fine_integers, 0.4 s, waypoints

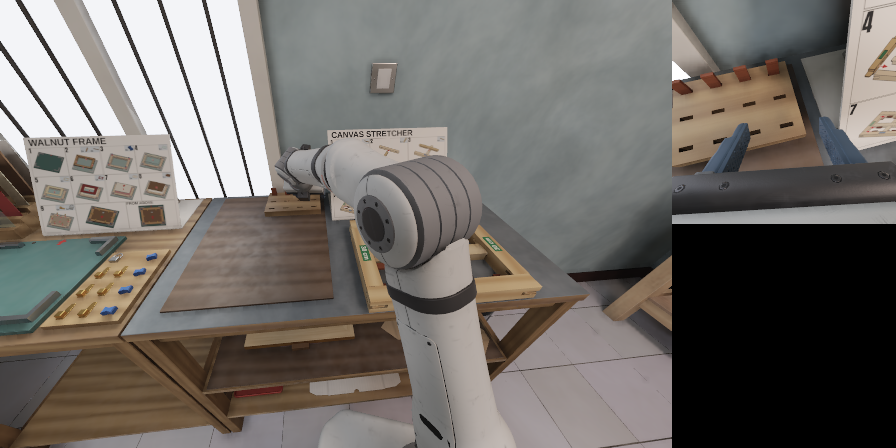R 644 370 92, 69 6 -72, 11 -99 2, 75. Base. Camera 9 166 461, 79 15 -60, 18 -98 0
64398,36999,9180,-28879,-1714,-11627,7516,0,0,0

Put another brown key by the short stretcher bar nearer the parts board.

72151,39232,9050,-27734,-1170,-14307,7516,3,0,0
